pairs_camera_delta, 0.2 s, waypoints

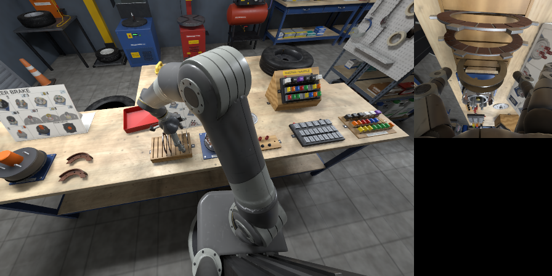R -141 -5 784, 29 51 81, -17 -80 57, 133, tips 0 -79 176, 30 122 159, 0 77 178, -30 121 160. Camera 745, 0 -58 -82

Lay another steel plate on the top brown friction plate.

position x=+0 y=+12 z=+16 rotation rx=+0.1 ry=-0.1 rz=+0.0 grip=+1 thumb thumb_x=+0 thumb_y=+0 thumb_z=+0 index index_x=+0 index_y=+3 index_z=-3 middle middle_x=+0 middle_y=+0 middle_z=+0 ring ring_x=+0 ring_y=+4 ring_z=-4
